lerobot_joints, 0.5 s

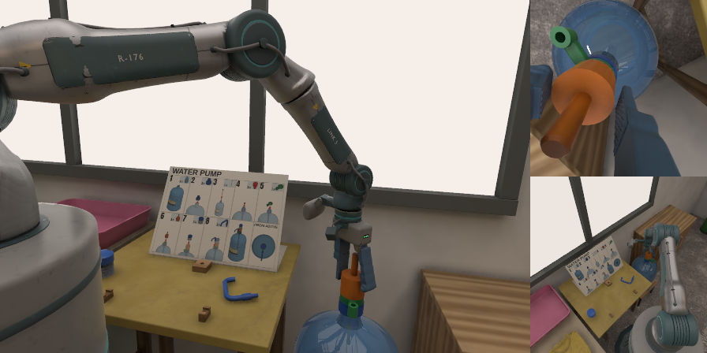R joints 36 71 68 0 41 0, 584 -397 67, 1 -1 -100, 58 81 0, 70. Torso joints 328. Base. Camera -159 -501 465, 90 39 -21, 41 -91 3
{"j1.pos": 35.6, "j2.pos": 70.6, "j3.pos": 67.7, "j4.pos": -0.1, "j5.pos": 40.8, "j6.pos": 0.1, "grip.pos": 78, "t1.pos": 328.2, "forward.pos": 0.0, "left.pos": 0.0, "turn_left.pos": 0.0}

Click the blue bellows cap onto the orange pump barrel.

{"j1.pos": 35.5, "j2.pos": 63.7, "j3.pos": 71.7, "j4.pos": -0.1, "j5.pos": 43.7, "j6.pos": 0.2, "grip.pos": 78, "t1.pos": 328.3, "forward.pos": 0.0, "left.pos": 0.0, "turn_left.pos": 0.0}
